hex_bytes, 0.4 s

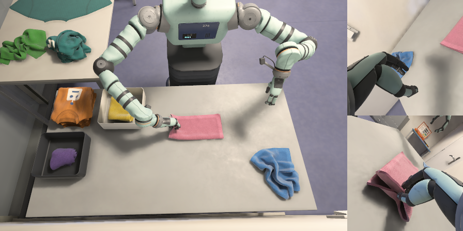R -31 999 404, 18 98 0, 98 -18 3, 2, tips 14 34 103, 18 49 105, 3 50 105. L 390 825 472, 1 100 9, 11 -9 99, 39, tips 12 -14 104, 18 -66 105, 3 -65 105. Base. Camera 1797, -3 91 42, 100 3 0

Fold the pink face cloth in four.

8028F06F58C67FE803FFF80A8127F98067F27F780080080080080080080080080082C800800800800800800800800800800800800
